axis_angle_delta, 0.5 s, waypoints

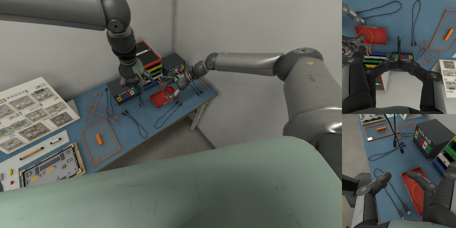R 579 -71 178, -3 80 -60, 100 8 5, 34, tips 0 -27 145, 23 102 130, 0 25 147, -23 102 129. L 536 73 325, 17 7 -98, -40 92 0, 0, tips 0 10 129, 23 -78 145, 0 -4 130, -23 -84 143. Base. Camera 122 -14 756, 47 -9 -88, -19 -98 0

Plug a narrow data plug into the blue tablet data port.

right position: -0.1 7.7 -2.7; rotation: 0.34 0.73 -0.60 3.8; thumb: 0.0 0.0 0.0; index: 0.0 0.1 -0.1; middle: 0.0 0.0 0.0; ring: 0.0 0.0 0.0
left position: -0.1 0.0 0.0; thumb: 0.0 -0.5 -0.3; index: 0.0 0.0 0.0; middle: 0.0 0.8 -0.5; ring: 0.0 -0.4 -0.4
base: 0.0 0.0 0.0
